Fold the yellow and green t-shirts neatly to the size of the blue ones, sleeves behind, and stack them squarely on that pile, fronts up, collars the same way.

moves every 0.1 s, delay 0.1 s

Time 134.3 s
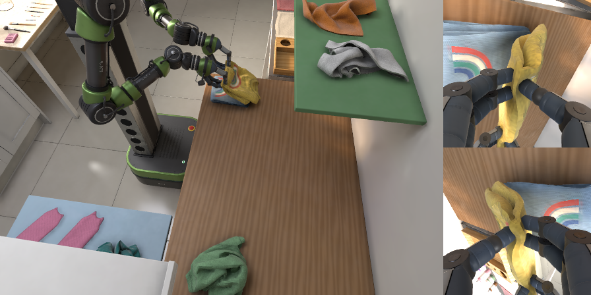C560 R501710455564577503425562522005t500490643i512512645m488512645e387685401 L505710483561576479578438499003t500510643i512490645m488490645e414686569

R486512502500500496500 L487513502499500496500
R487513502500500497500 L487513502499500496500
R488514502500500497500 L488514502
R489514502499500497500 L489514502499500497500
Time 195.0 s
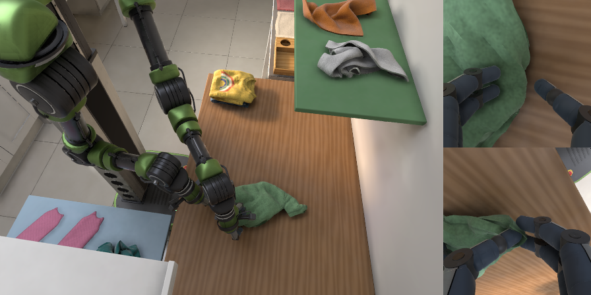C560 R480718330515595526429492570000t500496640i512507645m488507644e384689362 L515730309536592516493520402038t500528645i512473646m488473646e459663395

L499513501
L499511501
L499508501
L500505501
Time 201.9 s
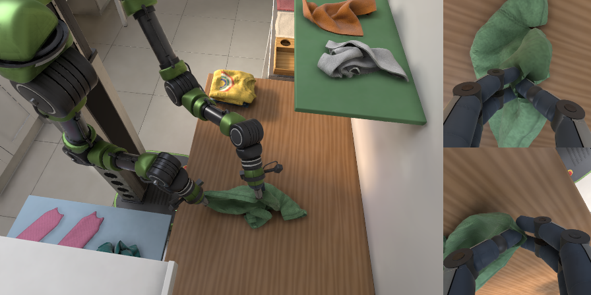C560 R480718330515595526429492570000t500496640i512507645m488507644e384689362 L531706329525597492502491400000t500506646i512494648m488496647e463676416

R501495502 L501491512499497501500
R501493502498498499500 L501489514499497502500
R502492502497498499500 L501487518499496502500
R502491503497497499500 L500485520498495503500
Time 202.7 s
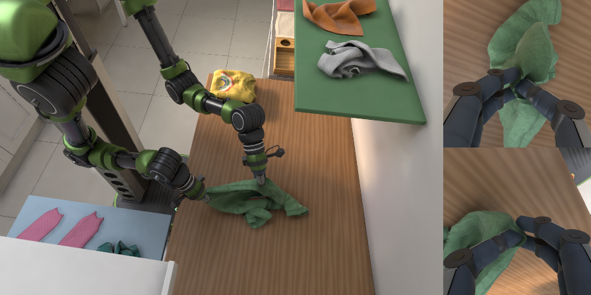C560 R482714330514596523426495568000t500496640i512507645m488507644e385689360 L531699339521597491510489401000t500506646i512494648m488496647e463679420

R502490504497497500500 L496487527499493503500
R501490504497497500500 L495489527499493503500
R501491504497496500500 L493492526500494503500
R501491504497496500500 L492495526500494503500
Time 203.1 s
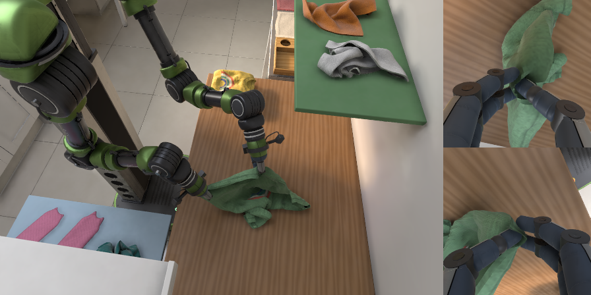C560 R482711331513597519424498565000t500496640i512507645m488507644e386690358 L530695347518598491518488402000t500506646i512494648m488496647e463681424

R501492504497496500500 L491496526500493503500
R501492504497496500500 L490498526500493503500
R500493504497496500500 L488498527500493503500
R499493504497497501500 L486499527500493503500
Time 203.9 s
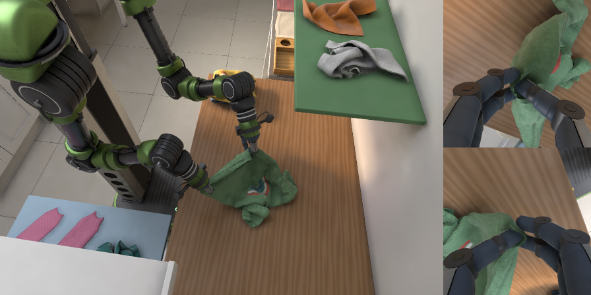C560 R483707333511598514419501558000t500496640i512507645m488507644e387690355 L523694364512599493533490406000t500506646i512494648m488496647e456686433

R497494505497496502500 L480499525501493503500
R497494505497496502500 L479499524501493502500
R497495505497496502500 L479499522501494502500
R496496505498496502500 L478500520501495502500
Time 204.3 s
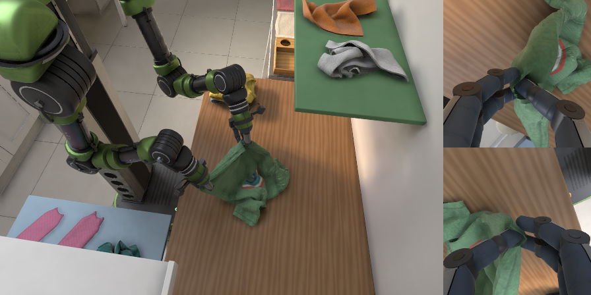C560 R482705335509599511416501555000t500496640i512507645m488507644e388691354 L517694372510599495541491409000t500506646i512494648m488496647e451689438

R496497505498496501500 L478501518501495503500
R496498505498497501500 L478503517501495503500
R496500506498497501500 L478505516501495503500
R496502506498497501500 L478508516501496503500
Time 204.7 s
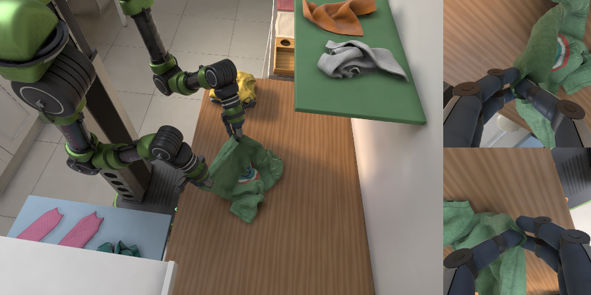C560 R481704336507599509414501551000t500496640i512507645m488507644e388691353 L510694378507600496546493412000t500506646i512494648m488496647e446691442

R495503506498497501500 L478511515501496503500
R494505506498496501500 L478514515501496503500
R494507506498496501500 L478516514501496502500
R494508506498497501500 L479517514502496502500
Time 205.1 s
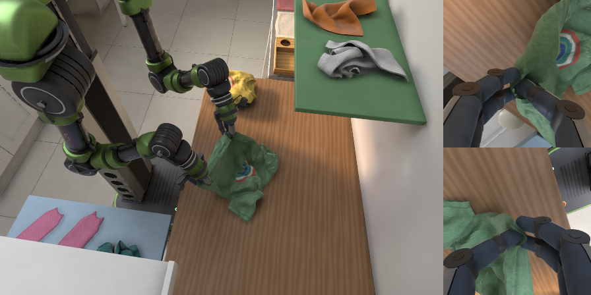C560 R480705338505600507412501548000t500496640i512507645m488507644e386690352 L503698382504600497551496414000t500506646i512494648m488496647e441693447

R494509506498497501500 L480518513502497502500
R494509506 L481518512501498502500
R494509505499498500500 L482516510501498502500
R495508504499498500500 L484514508
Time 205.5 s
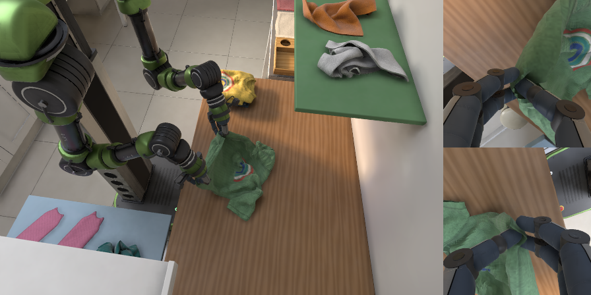C560 R478708339504600505411501545000t500496640i512507644m488507644e383689352 L497703387502600499554498416000t500506646i512494648m488496647e434694453

R496507504 L487511507501498501500
R496506503 L490509505
R497505502500499501500i500487494 L493507504
L495505502
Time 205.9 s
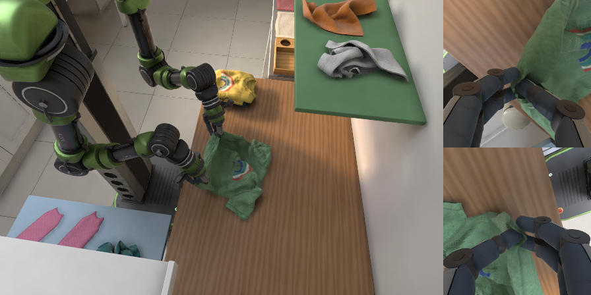C560 R477711341504600504410501543000t500496640i512507644m488507644e380688351 L493707389501600500555500417000t500506646i512494648m488497647e430694457

R499501501
L498501501
hold
hold
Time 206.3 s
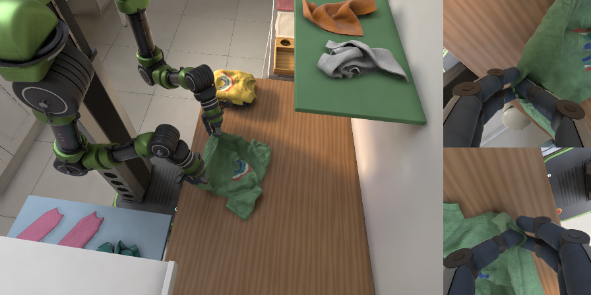C560 R477711341503600505410501543000t500496640i512507645m488507644e380688351 L492709389501600500556500417000t500506646i512494648m488497647e429694458

Rm500487494
hold
Rt500513494
L499500500
hold
Rt500513493i500486493m500486493
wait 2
R499500501 L499500501
R498501501 L498502501
R498503501 L497504501500501500500
R497504501 L496506502
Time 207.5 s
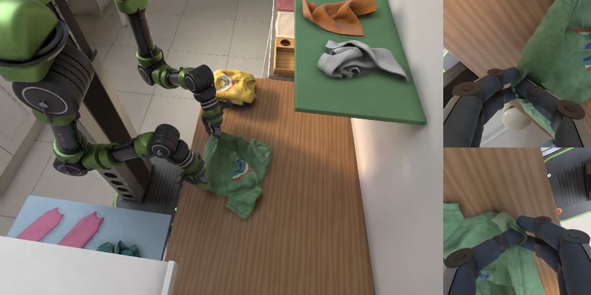C560 R477712341503600505410501543000t500497641i512508645m488507645e379688351 L491709389501600500556500417000t500506646i512494648m488497647e428694458

R497506502 L495509503500502500500
R496507503 L493512503500503501500
R495509503 L492515504500504501500
R494511503 L491517504500504500500
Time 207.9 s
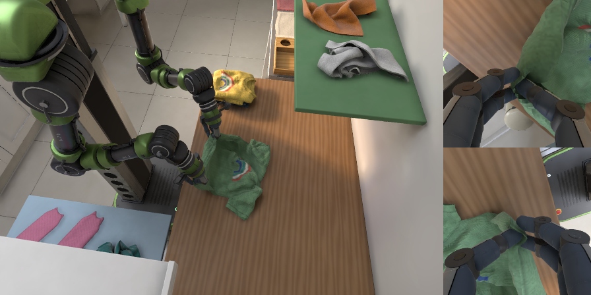C560 R476714341503600505410500543000t500497641i512508645m488507645e378687351 L490713390500600500554500416000t500506646i512494648m488497647e427694460

R494513504499500499500 L490520505500504500500
R493515504 L489522505500505500500
R493515504 L489522505500505500500
R493515504 L489522505499505500500
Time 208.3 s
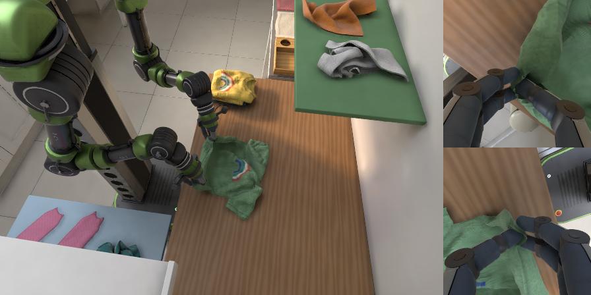C560 R474718342503600504410501543000t500497641i512508645m488507645e374686350 L487719391500600500549500413000t500506646i512494648m488496647e423694464

R493515504 L489521505499505500500
R493515504 L490520505500505500500
R494514504 L491518504500504500500
R494512504 L491516504500504500500
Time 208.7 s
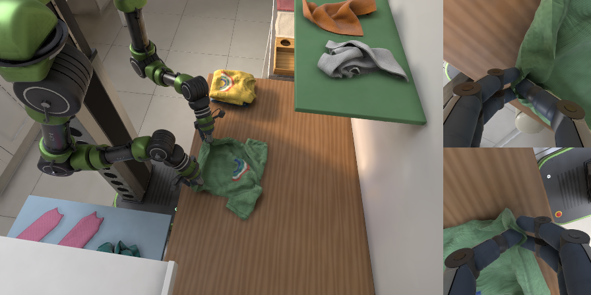C560 R472723344503600504410502543000t500497641i512508645m488507645e370684349 L484726393500600500544500410000t500506646i512494648m488496647e419693468

R495511503 L493514504
R496509503 L494512503500503500500
R496507502 L495510503
R497505502 L496507502m500519490
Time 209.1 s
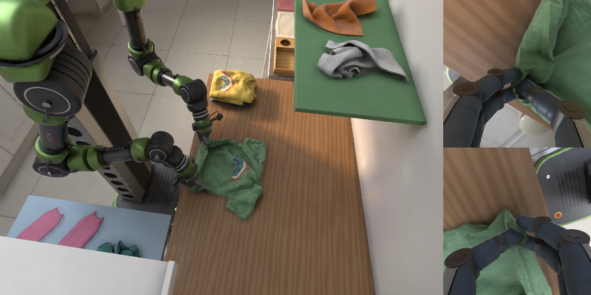C560 R471726345503600504410502543000t500497641i512508645m488507645e368683347 L481730394500600500541500409000t500506646i512494648m488496647e417692471

R498503501 L497504501500501500500t500481489i500516491m500513492
Lt500494496i500505496m500502497
R499501500 Lt500504499i500497498m500495499
Lt500506500i500496499m500494500
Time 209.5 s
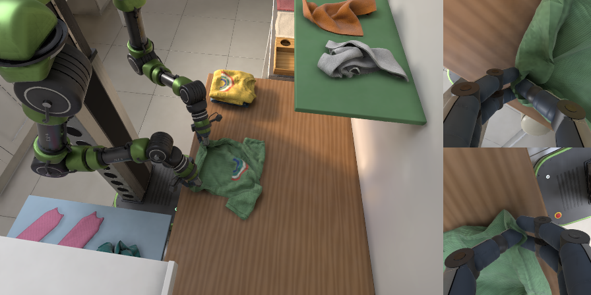C560 R470727345504600504410502543000t500497641i512508645m488507645e367682347 L481732394500600500540500408000t500506645i512493647m488495646e416692472

L500500501i500496499m500494500
Lt500506501i500495500m500494501
Lt500504500
hold
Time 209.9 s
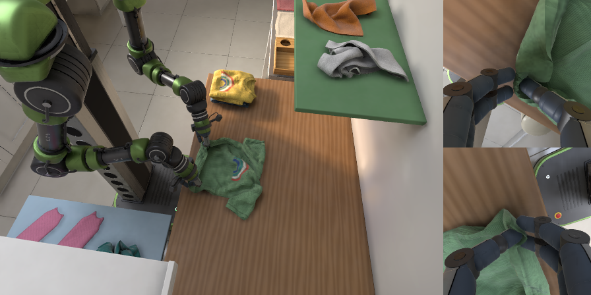C560 R470728345504600504410502543000t500497641i512508645m488507645e367682347 L481732394500600500540500408008t500513646i512489646m488488646e416692472

Lm500499500
Lt500503500i500496500m500497500
L500499500i500497500m500497500
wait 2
Lt500504500i500496500m500496500
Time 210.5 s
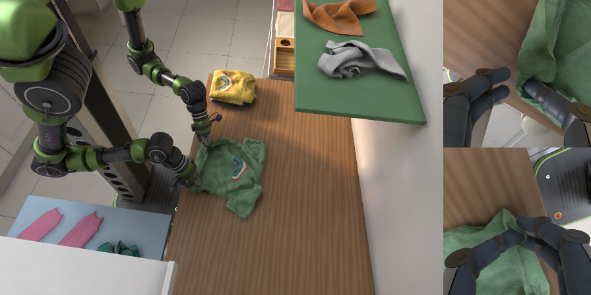C560 R470728345504600504410502543000t500497641i512508645m488507645e367682347 L481732394500600500540500408016t500517646i512484647m488484647e416692472

L499499500
L499498500
Lt500504500i500495500m500495500
L500498500
L500498500t500506500i500494500m500494500
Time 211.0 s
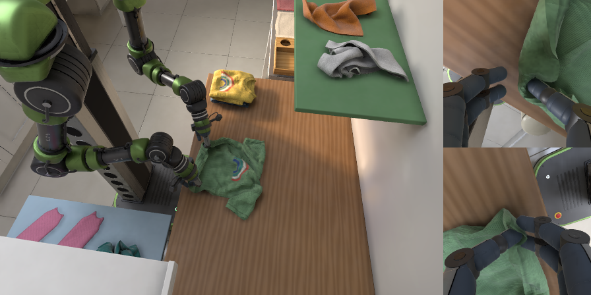C560 R470728345504600504410502543000t500497641i512508645m488507645e367682347 L481731394500600500540500408024t500521646i512480647m488480647e416692472

L501497500t500503500i500497500m500497500
L501495501t500506500i500495500m500494500
L502493502t500503500m500497500
L504491503t500506500i500494500m500494500
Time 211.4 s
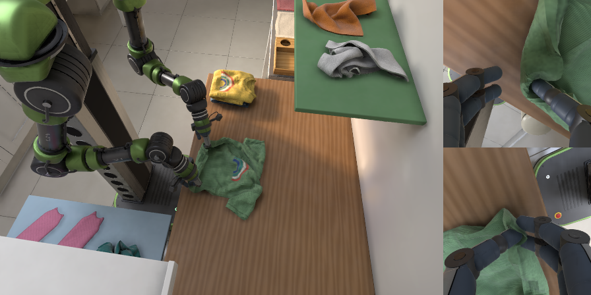C560 R470728345504600504410502543000t500497641i512508645m488507645e367682347 L481731394500600500540500408035t500526646i512475647m488475647e416692471

L505490503t500503500i500497500m500497500
L507488504t500506500i500494500m500494500
L508486504t500503500i500497500m500497500
L509485504t500506500i500494500m500494500
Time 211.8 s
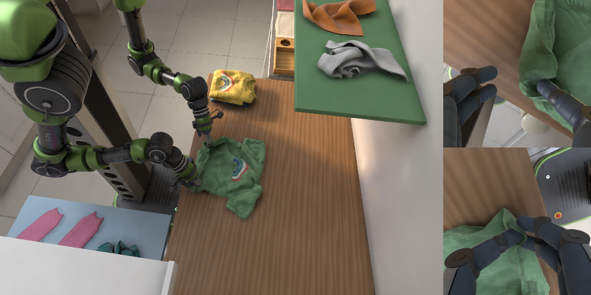C560 R470728345504600504410502543000t500497641i512508645m488507645e367682347 L482728395500600500540500408045t500532646i512469647m488469647e416692470

L509484505t500503500i500497500m500497500
L509484505t500505500i500495500m500495500
L509484505
L508486504t500504500i500495500m500496500
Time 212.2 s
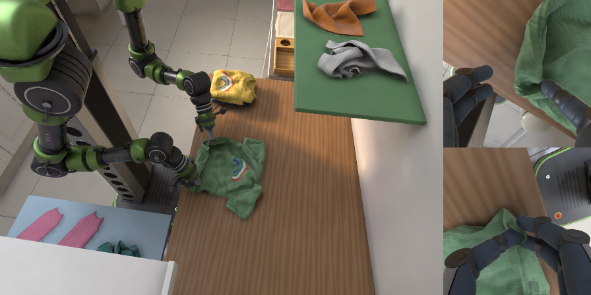C560 R470728345504600504410502543000t500497641i512508645m488507645e367682347 L485723396500600500540500408055t500537646i512465647m488465647e418693468

L507488504t500503500m500496500
L506490503t500503500
L504491502
L503494502t500501500i500499500
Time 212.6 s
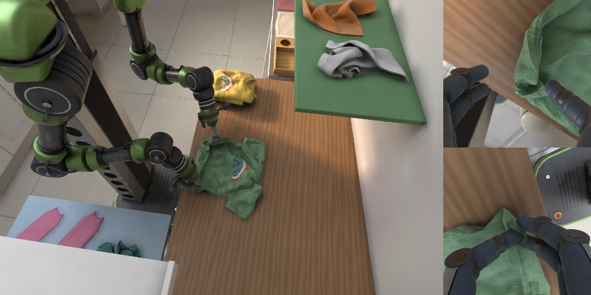C560 R470728345504600504410502543000t500497641i512508645m488507645e367682347 L488719397500600500540500408064t500541646i512460647m488460647e419693466

L502496501
hold
hold
hold
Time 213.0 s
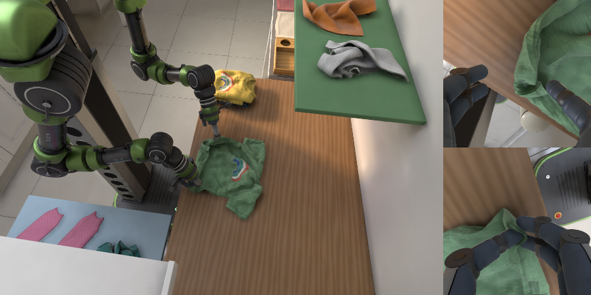C560 R470728345504600504410502543000t500497641i512508645m488507645e367682347 L489717398500600500540500408065t500542646i512460647m488460647e420693465

hold
L499500499501500501500
L500500497503501501500
L500500494505501502500
L501501492507502503500
L501502490508502503500
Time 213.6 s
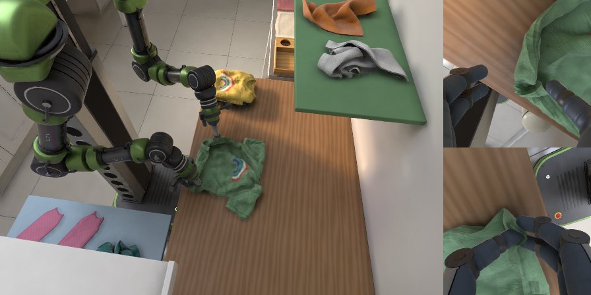C560 R470728345504600504410502543000t500497641i512508645m488507645e367682347 L489717397499600503540503408065t500542646i512460647m488460647e422694464

L501503488510502504500
L500503486511503504500
L500505486512503505500
L500506486512503505500
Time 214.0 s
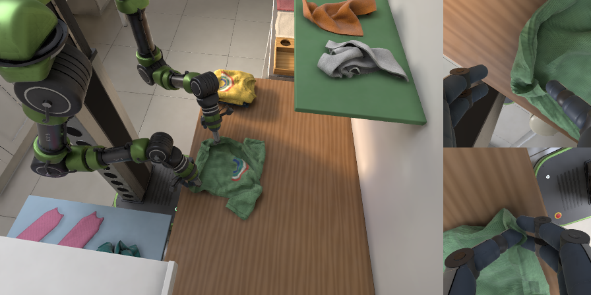C560 R470728345504600504410502543000t500497641i512508645m488507645e367682347 L489718394495599513537514408065t500542646i512460647m488460647e429694458

L500507488511502505500
L500508490509502504500
L500509493506502502500
L499511496504501501500
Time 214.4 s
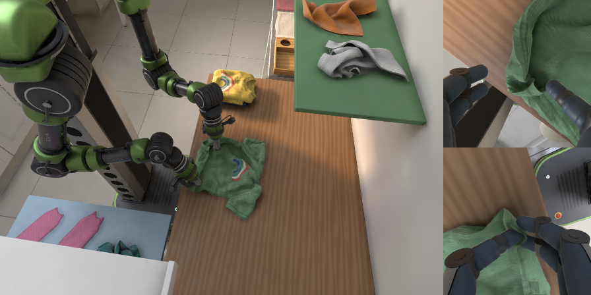C560 R470728345503600504410502543000t500497641i512508645m488507645e367682347 L489720390490596526533527410065t500542646i512460647m488460647e435694451

L499513499
L499516500
L499518501
L498520502
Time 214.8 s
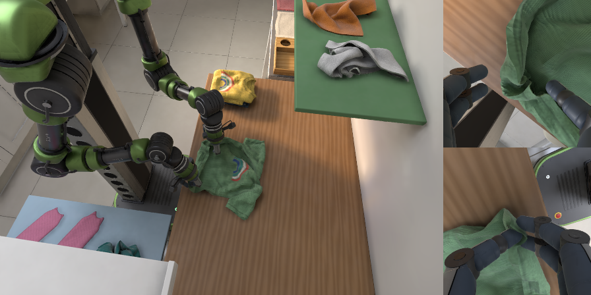C560 R470728345503600504410502543000t500497641i512508645m488507645e367682347 L489724389489595529532531411065t500542646i512460647m488460647e436693450

L498519502
L497518503
L497513503
L497509504
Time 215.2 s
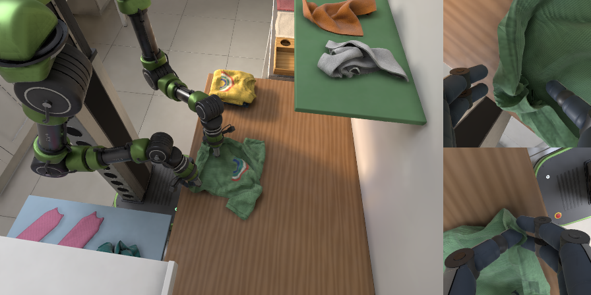C560 R470728345503600504410502543000t500497641i512508645m488507645e367682347 L489731389489595529532531411065t500542646i512460647m488460647e434694452

L497505506
L495502509
L494501512
L493500515
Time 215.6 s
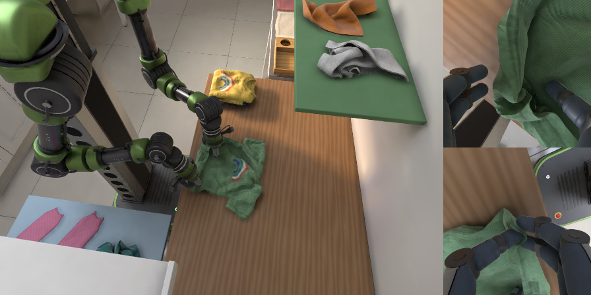C560 R470728345503600504410502543000t500497641i512508645m488507645e367682347 L488733391489595529532531411065t500542646i512460647m488460647e433694453

L492500517
L491500519
L491500519
L491500519
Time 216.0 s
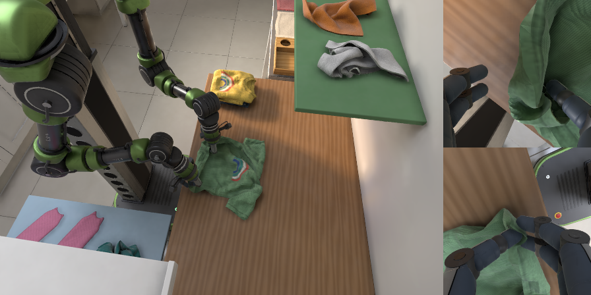C560 R470728345503600504410502543000t500497641i512508645m488507645e367682347 L486733396489595529532531411065t500542646i512460647m488460647e429694457

L492499517
L492499517t500499500i500501500m500501500
L492499516
L492499515
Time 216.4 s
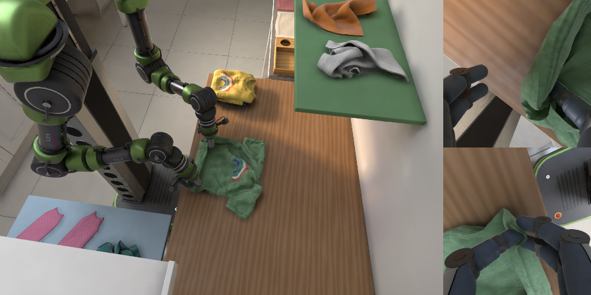C560 R470728345503600504410502543000t500497641i512508645m488507645e367682347 L483733401490595529532531410065t500542646i512460647m488460647e425694462

L492498515t500496500i500503500m500503500
L493497514t500499500i500501500m500500499
L493497514t500496499i500503499m500503499
L494497512t500500499i500501500m500501500
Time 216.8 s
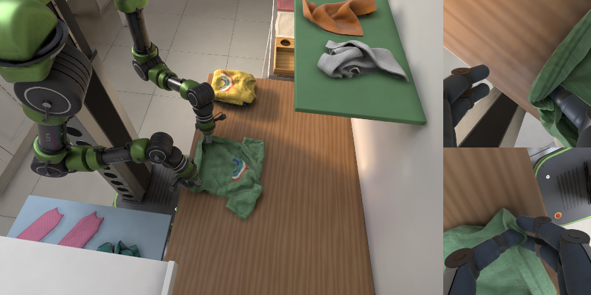C560 R470728345503600504410502543000t500497641i512508645m488507645e367682347 L481733406490595529532531411061t500539646i512462647m488461647e422694465

L495498511t500501500
L495498509t500501500i500499500
L496498508
L497498506t500499500
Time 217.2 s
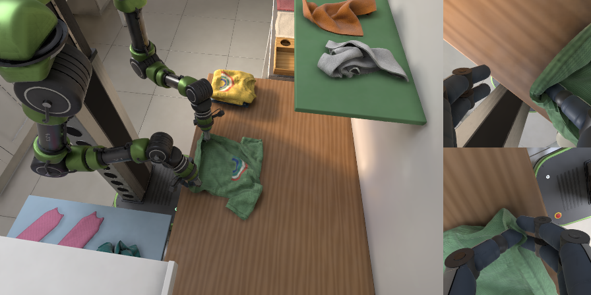C560 R470728345504600504410502543000t500497641i512508645m488507645e367682347 L479732410490595529532531411060t500540645i512462647m488462647e419693467

L498499505
L498499503
hold
hold
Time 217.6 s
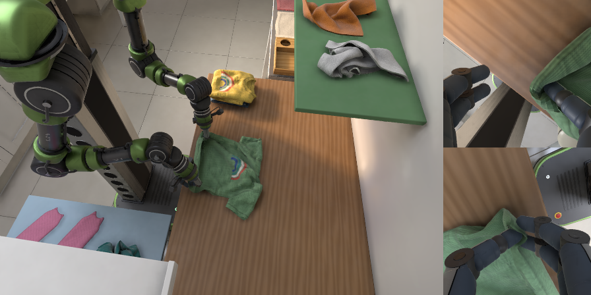C560 R470728345504600504410502543000t500497641i512508645m488507645e367682347 L478731411489595529532531411060t500539645i512462646m488462647e418693468

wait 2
L500500500499500500500t500497500i500503500m500503500
L501500499498500500500t500495500i500504500m500504500
L501501498498500499500t500497500i500503500m500503500
L501501497497500499500t500497500i500502500m500503500
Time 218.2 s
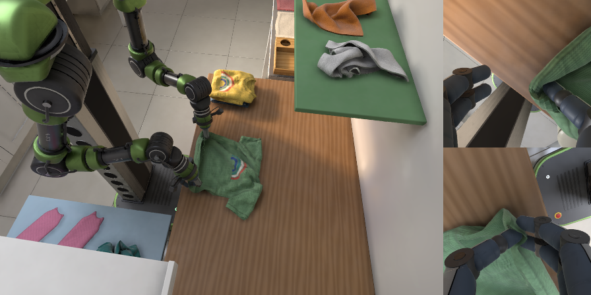C560 R470728345504600504410502543000t500497641i512508645m488507645e367682347 L478731411489595528532530410056t500537645i512464646m488464647e417693469

L500501497t500489498i500508499m500509499
L500501497497500499500t500495500i500505500m500505500
L501501497497499499500t500496500i500505500m500505500
L501501497497499499500t500497501i500504500m500504500
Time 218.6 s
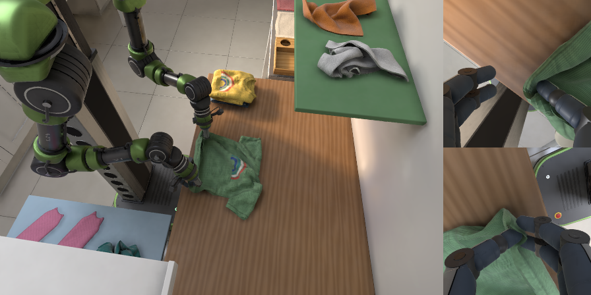C560 R470728345504600504410502543000t500497641i512508645m488507645e367682347 L479732410490596526533527409042t500529644i512469646m488471646e417693469

L501500497497499499500i500504500m500505500
Lt500496500i500504500m500505500
L500500498497500499500t500495500i500504500m500505500
L500501497497500499500i500504500m500505500
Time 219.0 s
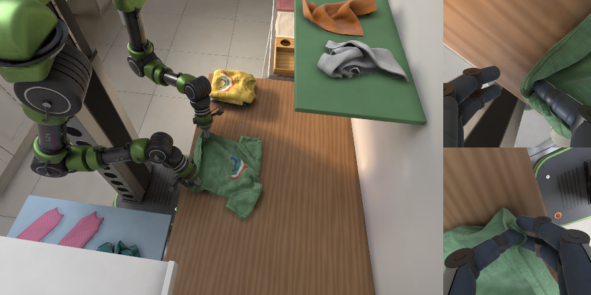C560 R470728345504600504410502543000t500497641i512508645m488507645e367682347 L479732409491597522534524409035t500527645i512474646m488475646e416693469

L501501497t500496500i500504500m500504500
L501501497497499499500t500496500i500504500m500505500
L501500497t500496500i500504500m500504500
L501500497497499499500t500496500i500504500m500505500
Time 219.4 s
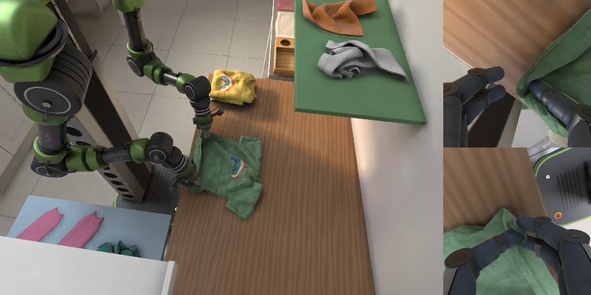C560 R470728345504600504410502543000t500497641i512508645m488507645e367682347 L480732408492598520534521408025t500522645i512478646m488481646e416692470

L501500497497499498500t500496500i500504500m500505500
L501500497t500496500i500504500m500505500
L501500497497500499500t500496500i500504500m500505500
L501500497497500499500t500495500i500504500m500505500
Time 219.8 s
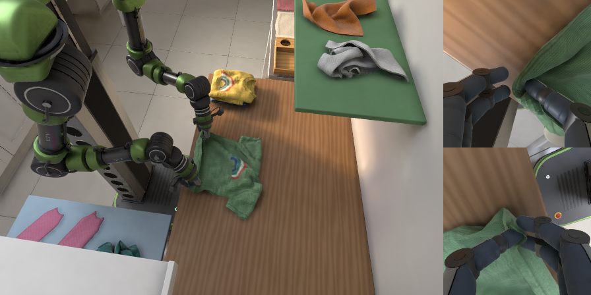C560 R470728345504600504410502543000t500497641i512508645m488507645e367682347 L480733407493598517536518408016t500517645i512483646m488486647e415692470

L501500497497500499500t500495500i500504500m500505500
L501500497498499499500t500495500i500504500m500505500
Lt500495500i500504500m500505500
L500500499499500499500t500495500i500504500m500505500
